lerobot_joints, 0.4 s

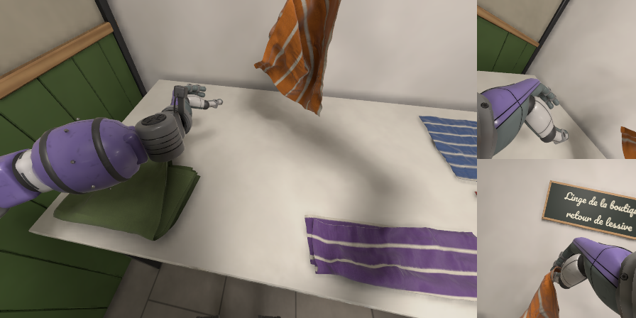R joints 124 42 -57 95 43 -71 67, 669 -167 1307, 63 27 -73, 78 -26 57, 0, tips 15 45 122, 21 56 125, 4 55 124, -13 52 122. L joints 86 46 -76 118 -6 -64 159, 611 79 990, 67 -67 -34, -71 -71 0, 55, tips 15 -12 124, 21 -82 126, 4 -83 126, -13 -83 122. Torso joints 407. Base. Head 0 52. Camera 170 0 1280, 62 0 -79, 0 -100 0
{"right_j1.pos": 124.1, "right_j2.pos": 42.3, "right_j3.pos": -57.5, "right_j4.pos": 94.9, "right_j5.pos": 43.4, "right_j6.pos": -70.6, "right_j7.pos": 66.5, "right_grip.pos": 0, "right_thumb_x.pos": 15.1, "right_thumb_y.pos": 45.4, "right_thumb_z.pos": 121.8, "right_index_x.pos": 21.0, "right_index_y.pos": 56.0, "right_index_z.pos": 125.4, "right_middle_x.pos": 3.6, "right_middle_y.pos": 54.6, "right_middle_z.pos": 124.0, "right_ring_x.pos": -12.7, "right_ring_y.pos": 51.6, "right_ring_z.pos": 121.7, "left_j1.pos": 86.1, "left_j2.pos": 45.9, "left_j3.pos": -76.4, "left_j4.pos": 117.6, "left_j5.pos": -5.8, "left_j6.pos": -63.9, "left_j7.pos": 158.6, "left_grip.pos": 58, "left_thumb_x.pos": 14.5, "left_thumb_y.pos": -11.9, "left_thumb_z.pos": 124.3, "left_index_x.pos": 21.2, "left_index_y.pos": -81.7, "left_index_z.pos": 125.6, "left_middle_x.pos": 3.9, "left_middle_y.pos": -82.6, "left_middle_z.pos": 125.5, "left_ring_x.pos": -12.5, "left_ring_y.pos": -82.7, "left_ring_z.pos": 121.7, "t1.pos": 407.0, "forward.pos": 0.0, "left.pos": 0.0, "turn_left.pos": 0.0, "pan.pos": 0.0, "tilt.pos": 52.0}

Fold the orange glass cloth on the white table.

{"right_j1.pos": 124.1, "right_j2.pos": 42.3, "right_j3.pos": -57.5, "right_j4.pos": 94.9, "right_j5.pos": 43.4, "right_j6.pos": -70.6, "right_j7.pos": 66.6, "right_grip.pos": 0, "right_thumb_x.pos": 16.6, "right_thumb_y.pos": 54.5, "right_thumb_z.pos": 117.8, "right_index_x.pos": 20.3, "right_index_y.pos": 47.0, "right_index_z.pos": 122.1, "right_middle_x.pos": 3.9, "right_middle_y.pos": 52.1, "right_middle_z.pos": 122.9, "right_ring_x.pos": -12.7, "right_ring_y.pos": 51.6, "right_ring_z.pos": 121.7, "left_j1.pos": 86.0, "left_j2.pos": 45.9, "left_j3.pos": -76.4, "left_j4.pos": 117.6, "left_j5.pos": -5.8, "left_j6.pos": -63.9, "left_j7.pos": 158.6, "left_grip.pos": 58, "left_thumb_x.pos": 14.7, "left_thumb_y.pos": -11.6, "left_thumb_z.pos": 124.3, "left_index_x.pos": 21.2, "left_index_y.pos": -81.9, "left_index_z.pos": 125.6, "left_middle_x.pos": 3.9, "left_middle_y.pos": -82.8, "left_middle_z.pos": 125.6, "left_ring_x.pos": -12.5, "left_ring_y.pos": -82.9, "left_ring_z.pos": 121.7, "t1.pos": 407.0, "forward.pos": -0.2, "left.pos": -0.2, "turn_left.pos": 0.0, "pan.pos": 0.0, "tilt.pos": 52.1}
